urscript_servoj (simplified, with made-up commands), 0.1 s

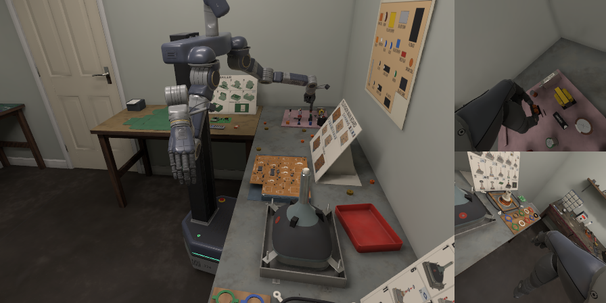R joints 96 37 -18 111 23 -109 -2, 202 -601 1009, 0 0 -100, 50 -86 0, 96, tips 15 -12 123, 21 106 124, 4 106 125, -13 107 122, -28 104 102. L joints 68 64 -78 40 26 -68 81, 435 701 809, -1 1 -100, 12 -99 -1, 11, tips 15 -28 124, 15 -64 125, 7 -45 62, -10 -42 56, -22 -41 51. Torso joints 588. Base. Camera 600 -1223 1443, -35 82 -46, 93 37 -6
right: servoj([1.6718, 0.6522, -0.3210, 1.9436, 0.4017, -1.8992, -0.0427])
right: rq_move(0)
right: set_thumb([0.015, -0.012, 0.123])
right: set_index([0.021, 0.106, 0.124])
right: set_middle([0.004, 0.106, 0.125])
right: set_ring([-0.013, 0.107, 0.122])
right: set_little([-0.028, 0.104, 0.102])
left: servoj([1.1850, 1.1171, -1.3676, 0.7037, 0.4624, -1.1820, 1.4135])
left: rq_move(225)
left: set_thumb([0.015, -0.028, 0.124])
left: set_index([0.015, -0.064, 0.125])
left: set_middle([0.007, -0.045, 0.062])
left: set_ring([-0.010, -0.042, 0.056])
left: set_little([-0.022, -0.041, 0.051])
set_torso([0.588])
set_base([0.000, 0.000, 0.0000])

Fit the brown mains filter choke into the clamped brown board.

right: servoj([1.6724, 0.6523, -0.3205, 1.9429, 0.4023, -1.8988, -0.0435])
left: servoj([1.2046, 1.1189, -1.3678, 0.7613, 0.4564, -1.2224, 1.4241])
left: rq_move(255)
left: set_thumb([0.016, -0.041, 0.120])
left: set_index([0.017, -0.051, 0.121])
left: set_ring([-0.011, -0.043, 0.056])
left: set_little([-0.021, -0.041, 0.051])
set_base([0.000, 0.000, -0.0003])
